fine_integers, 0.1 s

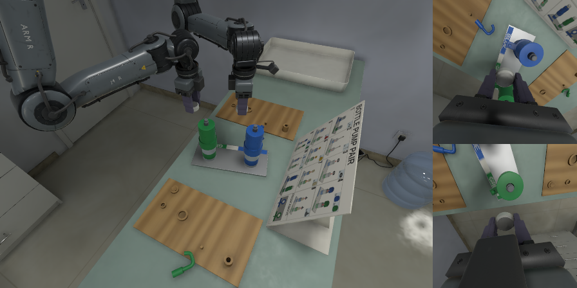R 169 -42 240, 0 1 -100, -3 -100 -1, 38. L 333 3 244, 0 0 -100, 35 -94 0, 38. Base. Camera 495 -554 724, -28 59 -76, 92 39 -4
16921,-4181,23985,-31356,531,33,3831,33283,283,24406,-30913,-5502,-42,3838,0,0,0

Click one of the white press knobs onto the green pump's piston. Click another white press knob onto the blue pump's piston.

16759,-4162,23966,-31359,529,48,2120,33140,289,24374,-30919,-5504,-17,2170,4234,-623,-526
